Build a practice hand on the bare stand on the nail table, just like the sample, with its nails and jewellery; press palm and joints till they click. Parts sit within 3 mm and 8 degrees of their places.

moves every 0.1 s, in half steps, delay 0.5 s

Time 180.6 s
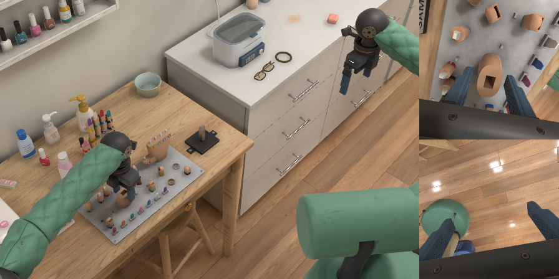C548 R615766550500600500573500568110e716766498 L438823485500600500582500443048e392753367

L501496498500500500460
L501498498500500500460
L501498498500500500460
hold
hold
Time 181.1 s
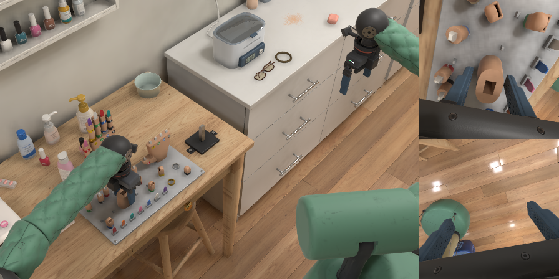C548 R615766550500600500573500568110e716767498 L438825485500600500582500443048e392753367

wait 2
L501478498
L504456502
L520434520
L541428540500502500500e521470557
L560438563500504500500e533468584
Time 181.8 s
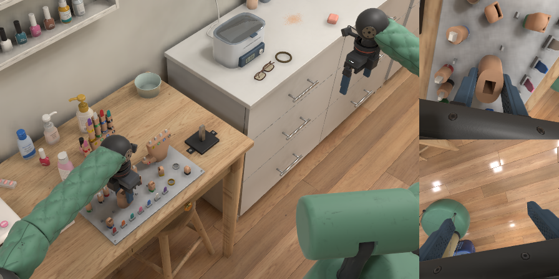C548 R615766550500600500573500568110e716767498 L438825485500600500582500443034e392753368

L568458574500506500500e539482596
L571474577500506500500e545492601
L573476578502506501500e549492598
L575476579502504501500e553496598
L574476576502504501500e558498597
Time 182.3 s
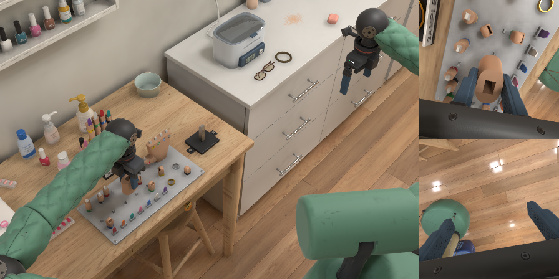C548 R615766550500600500573500568110e716766498 L446811493500600500581500441034e396746377

L573478578501506498500e561500594
L573480578501506498500e568500595
L575478579502506501500e574500596
L577476579502506501500e579500594
L573476578502506501500e582502588
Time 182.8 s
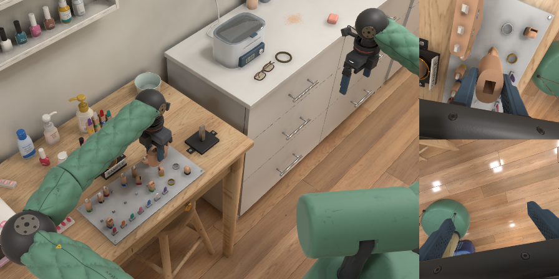C548 R615766550500600500573500568110e716766498 L465805515500600500578500438034e409743401

L572482575e585504585
L567494571502504501500e582514577
L554510556502504501500e570520564
L533524534e549522543
L512526512
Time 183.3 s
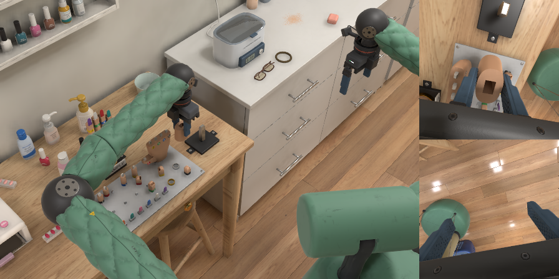C548 R615766550500600500573500568110e716766498 L485800536500600499575500433034e427741423

L500514500
hold
hold
hold
hold
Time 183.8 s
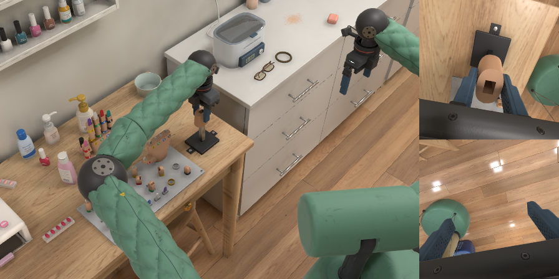C548 R615766550500600500573500568110e715766498 L497804549499600500573500432034e440743435

hold
hold
L500496496
L500496496
hold
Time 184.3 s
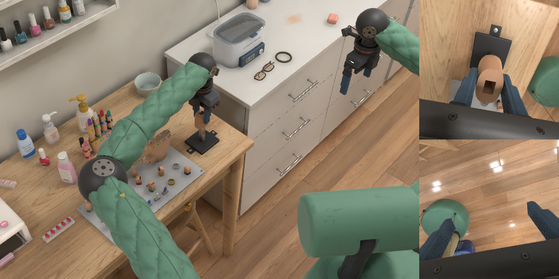C548 R615766550500600500573500568110e716766498 L497804549499600500573500432034e440744436

hold
L500502496500502500500
L500510496
L500518496
L499524497
L499538497
L498554495
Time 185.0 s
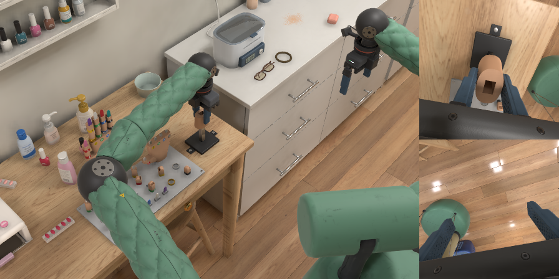C548 R615766550500600500573500568110e716766498 L497804549499600500573500432034e439744435

L498560495e509538510
L497556497e513536515
L497544497e512532512
L498528495e512522512
L498512495
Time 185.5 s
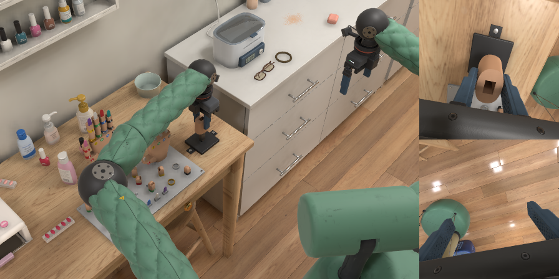C548 R615766550500600500573500568110e716766498 L497812549500600500572500431034e439748436

hold
hold
L499496497
hold
hold
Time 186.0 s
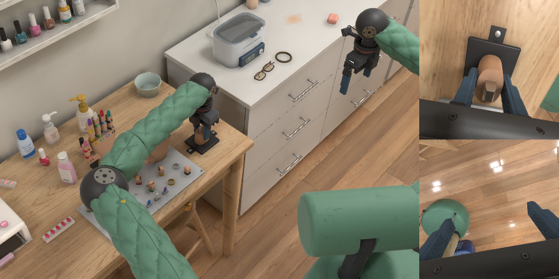C548 R615766550500600500573500568110e716766498 L497824549500600500572500431034e439754436

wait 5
L501496498500500500510
hold
hold
hold
hold
L500484496
L500464496
L497434492
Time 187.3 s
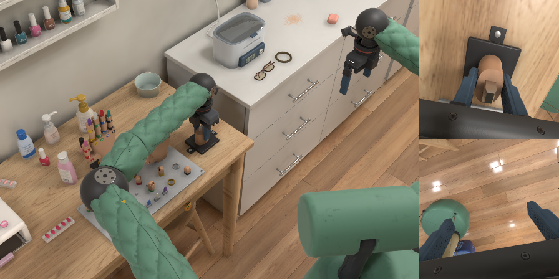C548 R615766550500600500573500568110e716766498 L497824549500600500572500431034e439754437

L493408486500500500533e504460500
L478408464e480456476
L462436431e454470456
L448470410e435488439
L443494401e431500433
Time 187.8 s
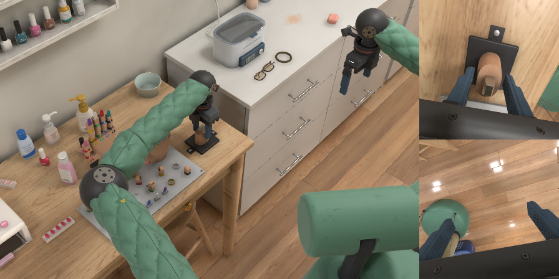C548 R615766550500600500573500568110e716766498 L497820549500600500572500431044e439753436

L442508398e431510428
L444514399e434512425
L445514397e438512423
L443514396e440510417
L439516395e442514413
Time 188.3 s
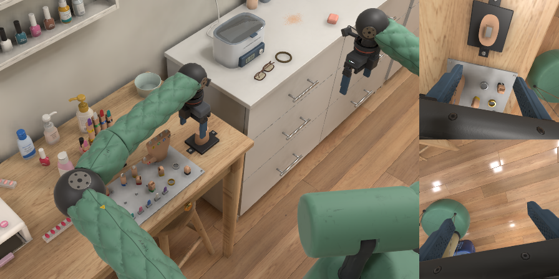C548 R615766550500600500573500568110e716766498 L487804531499600500572501431077e424742421

L438516397e448516414
L437516400e452516411
L436516402e454516406
L434514406e458518405
L430514406e464514403
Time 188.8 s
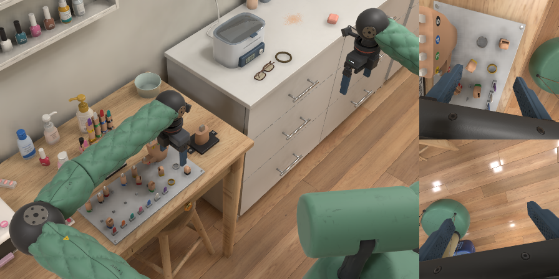C548 R615766550500600500573500568110e716766498 L472808505500600501572501431077e406743397

L429512408e468516403
L426512409e472518400
L423514412e477514398
L423514416e483512403
L418512418e486518402
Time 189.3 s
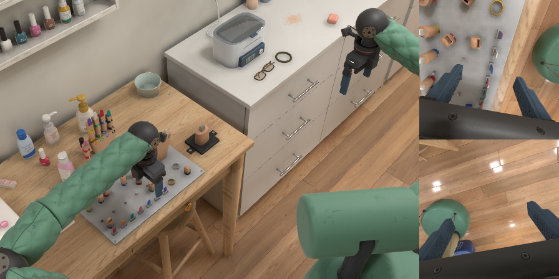C548 R615766550500600500573500568110e716766498 L456812482500600500572500431077e395746375

L417510420e491518406
L413512420e495516406
L413512425e499514408
L412512427e503514414
L412510427e506514417
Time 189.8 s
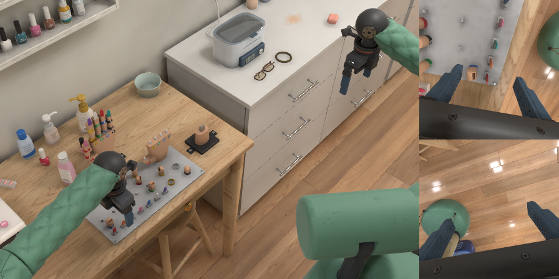C548 R615766550500600500573500568110e716766498 L434816458500600500572500431077e388750340

L409512423e508516416
L413512425e511518426
L411512424e513512425
L412512427e514510432
L416512428e515514437
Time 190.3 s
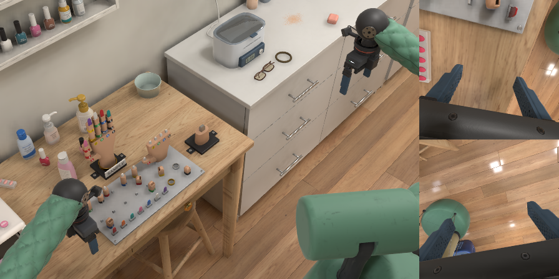C548 R615766550500600500573500568110e716767498 L413820440500600500572500431077e387753319

L423510436500500500500e514510449
L438508447
L459506465
L477500479
hold
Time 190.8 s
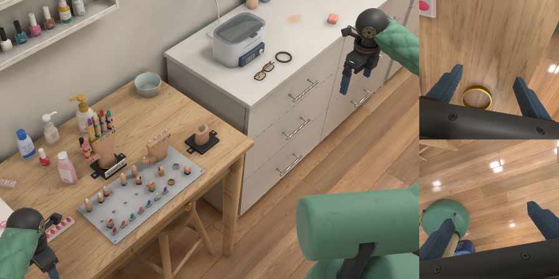C548 R615766550500600500573500568110e716766498 L388824419500600500572500431077e392757293

hold
hold
L501500498500500500497
L499514497
L499528497
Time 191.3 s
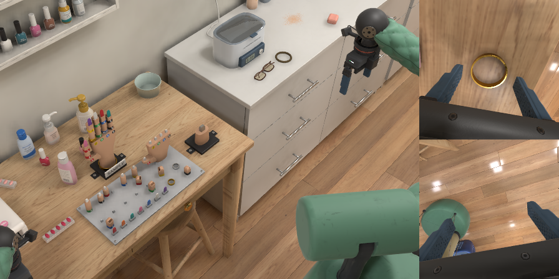C548 R615766550500600500573500568110e716766498 L378825410500600500572500431077e394758286

L499532497
L500524496
L500514496
hold
hold
L501498498500500500460
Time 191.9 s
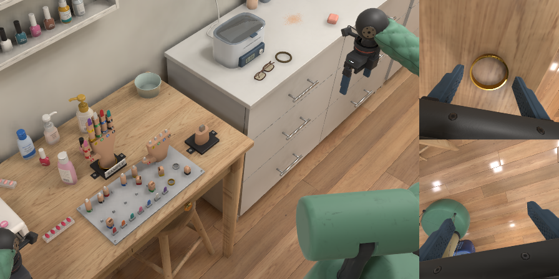C548 R615766550500600500573500568110e716766498 L378828410500600500572500431074e394759286

L501498498500500500460
L501498498500500500460
L501498498502500501460
L499498497502500501490
L499498497500500500490
L501498498500500500490
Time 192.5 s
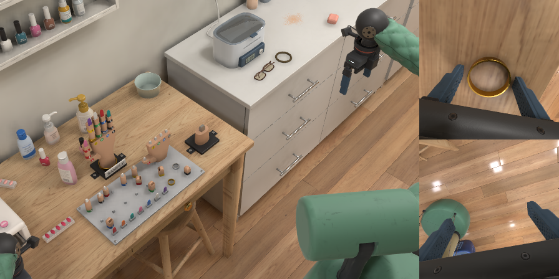C548 R615766550500600500573500568110e716766498 L378832410500600500572499431074e394760286

hold
hold
hold
hold
L503480503
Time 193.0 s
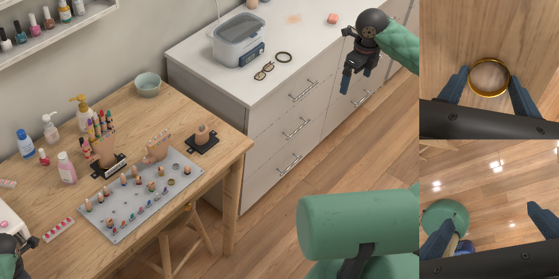C548 R615766550500600500573500568110e716766498 L378832410500600500572500431060e394760286

L510460511
L532454536e488484536
L555458559e482480562
L567466575e478480584
L570476581e479486587
L571482581e481490592
L571480581e484488596
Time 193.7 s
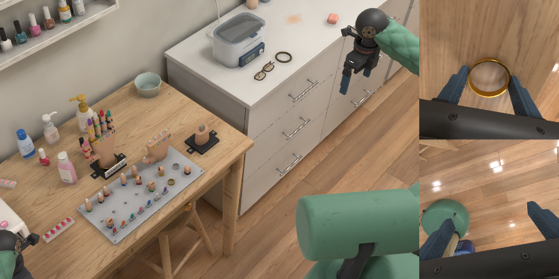C548 R615766550500600500573500568110e716766498 L379828411500600500572500431060e394759286

L574480580e487488599
L574480580e491488601
L571480581e495488602
L571480581e498490604
L573480582e502490606
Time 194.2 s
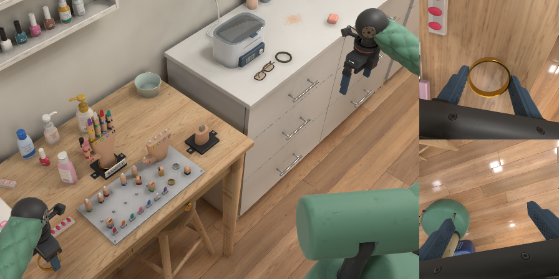C548 R615766550500600500573500568110e716766498 L397820433500600500572500431060e388754310

L572480580e507488608
L571480581e512490612
L575480583e517488612
L572482580
L573480582
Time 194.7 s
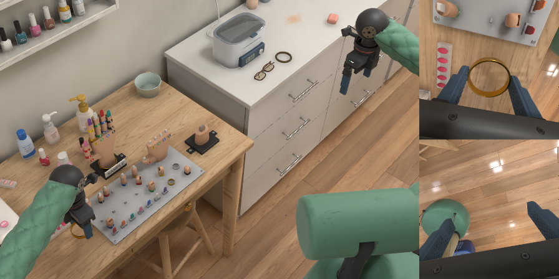C548 R615766550500600500573500568110e716766498 L414816453500600500572500431060e387751330

L571480581e529494609
L573480582e536488612
L573480582e540492609
L574480580e543496606
L574480580e547496603
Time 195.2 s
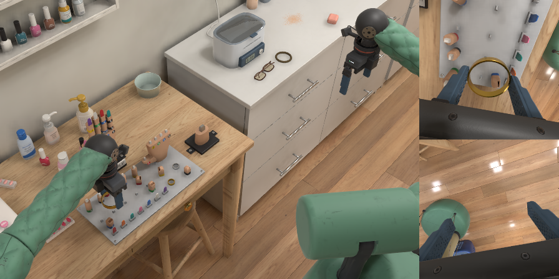C548 R615766550500600500573500568110e716767498 L434812475500600500572500431060e390747357

L571480581e552494601
L571480581e555498598
L572478580e562498599
L574478580e566500599
L573480582e571500597
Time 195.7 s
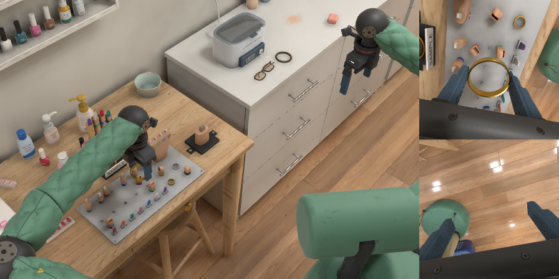C548 R615766550500600500573500568110e716766498 L455807500500600500572500431060e402743389

L572480580e574500591
L570480579e579500589
L571486581e585506590
L570496579e587514586
L561520566e575528572
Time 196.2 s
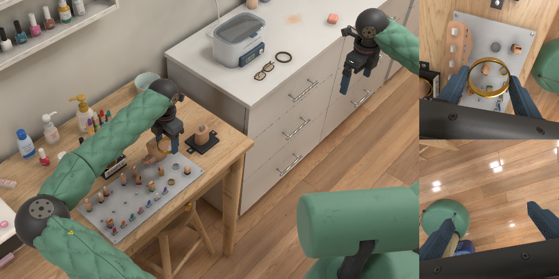C548 R615766550500600500573500568110e716766498 L474802522500600500572500431060e417741412

L545542548e560534557
L520544524
L506532507
L499516497
hold
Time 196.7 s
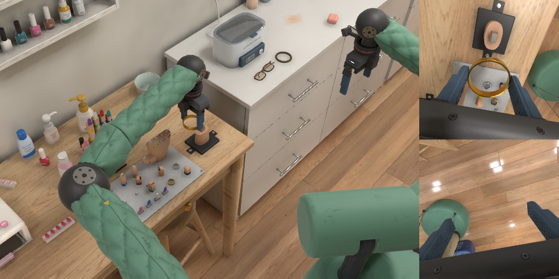C548 R615766550500600500573500568110e716766498 L493800544500600500572500431060e436742432

hold
hold
hold
hold
hold
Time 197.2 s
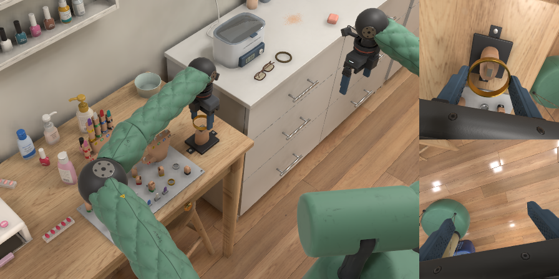C548 R615766550500600500573500568110e716766498 L497809549500600500572500431060e439746436

L498496495
hold
hold
hold
L499520497
L499542497
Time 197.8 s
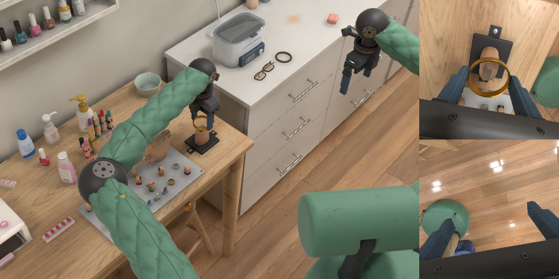C548 R615766550500600500573500568110e716766498 L497809549500600500572500431060e439746436

L501544498
L501532498
L501530498e512524512
L499534497e512524512
L499534497e512526512
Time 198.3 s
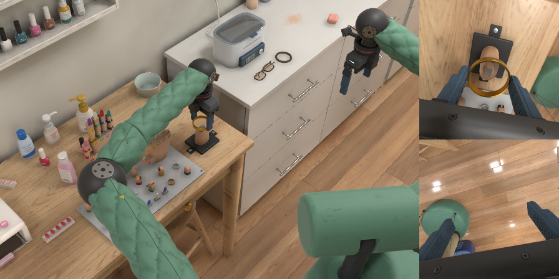C548 R615766550500600500573500568110e716766498 L497811549500600500572500431060e439747436

L499536497e512528512
L501530498
L502520496
L500510496
hold
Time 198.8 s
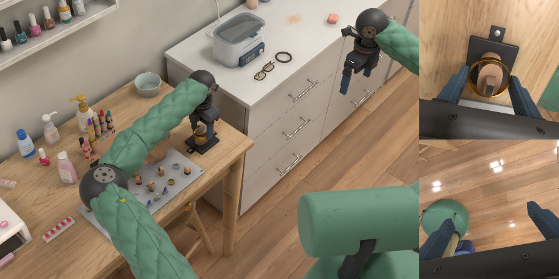C548 R615766550500600500573500568110e716766498 L497823549500600500572500431060e439754436

L499498497
hold
L499498497500500500510
hold
hold
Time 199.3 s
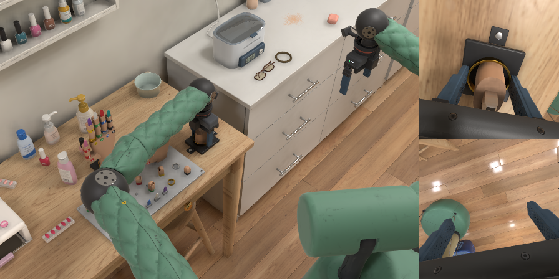C548 R615766550500600500573500568110e716766498 L497829549500600500572500431060e439757437

hold
L502492496
L502478496
L499458497
L497428497
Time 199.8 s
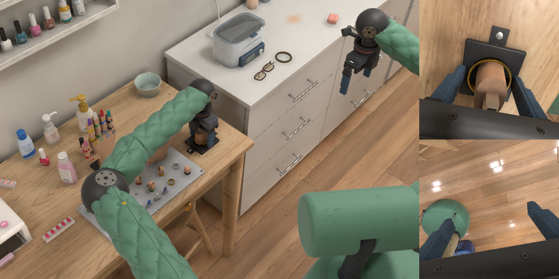C548 R615766550500600500573500568110e716766498 L497829549500600500572500431070e439757437

L492410494500500500476e505460498
L470404483e492454488
L447416470e474466474
L426436459e461476463
L416456452e454488456
L412466451e453494453
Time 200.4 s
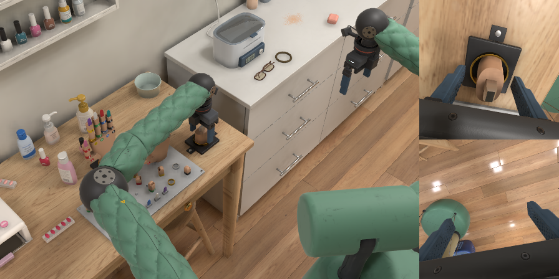C548 R615766550500600500573500568110e716766498 L497819549500600500572500431070e438750435

L414474452e455496452
L419480456e462496457
L432488461
L455500474
L476512485
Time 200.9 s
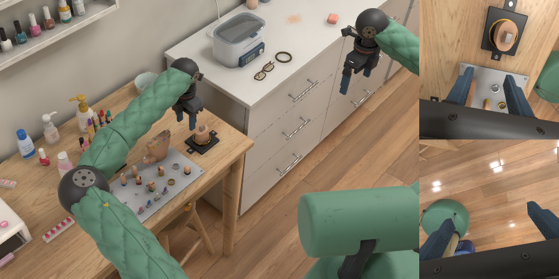C548 R615766550500600500573500568110e716766498 L480802540500600500572500431046e425742422

L492510494
hold
L502498496
hold
hold
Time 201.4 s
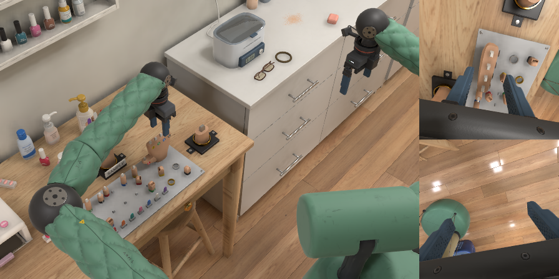C548 R615766550500600500573500568110e716766498 L463800531500600500572500431046e417742412

hold
L499514497500498500497
L499534497
L501550498
L501552498e505534513
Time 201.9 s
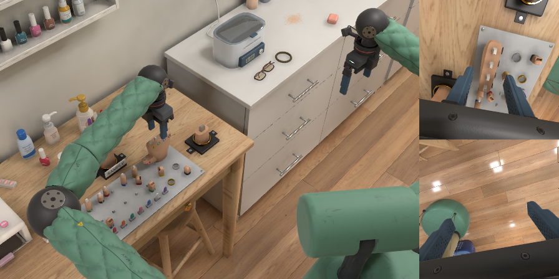C548 R615766550500600500573500568110e716766498 L462801531500600500572500431046e416742412

L502546496e506524511
L500532496
L500512496
L501504498
L501498498
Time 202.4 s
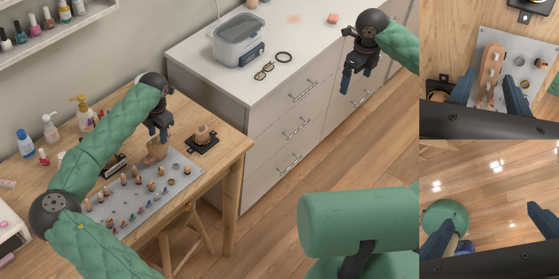C548 R615766550500600500573500568110e716766498 L462811531500600500573500432043e416747413

hold
L499496497500500500460
L499496497500500500460
L499496497500500500463
hold
